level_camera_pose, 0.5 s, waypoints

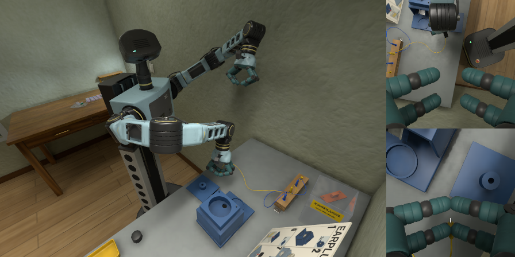R 70 621 538, -12 95 -29, -92 0 38, 0, tips 19 -6 108, 19 7 108, -19 8 108, -19 -7 108. L 175 284 726, -28 91 -32, -76 0 65, 22, tips 19 19 109, 19 -19 109, -19 -19 109, -19 19 109. Base. Camera 697, -4 55 83, 100 8 0
R517655384488595471408500538000t500500500i500500500m500500500r500500500 L544571432472591468424500565022t500500500i500500500m500500500r500500500 B500500500

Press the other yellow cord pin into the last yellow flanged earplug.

R519647382492599487414500550000t500501500i500498499m500497498r500502498 L543571431473591468424500565022m500499500r500501500
